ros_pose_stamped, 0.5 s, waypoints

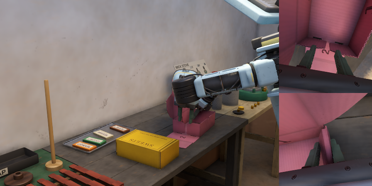R 534 -116 34, 51 4 -86, 7 -100 -1, 26. L 486 96 82, 5 -1 -100, -100 -5 -5, 47. Base. Camera -174 1370 572, 58 -78 -24, -81 -59 -2
right_pose: {position: {x: 0.5340, y: -0.1155, z: 0.0342}, orientation: {x: -0.963, y: -0.030, z: -0.267, w: 0.013}}
right_gripper: {position: 0.0265}
left_pose: {position: {x: 0.4856, y: 0.0956, z: 0.0818}, orientation: {x: -0.725, y: 0.689, z: -0.022, w: 0.014}}
left_gripper: {position: 0.0467}
base: {forward: 0.0000, left: 0.0000, turn_left: 0.000}

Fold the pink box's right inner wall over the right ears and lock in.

right_pose: {position: {x: 0.5348, y: -0.1268, z: 0.0333}, orientation: {x: -0.965, y: -0.029, z: -0.259, w: 0.009}}
right_gripper: {position: 0.0108}
left_pose: {position: {x: 0.4852, y: 0.0967, z: 0.0699}, orientation: {x: -0.724, y: 0.689, z: -0.015, w: 0.012}}
left_gripper: {position: 0.0477}
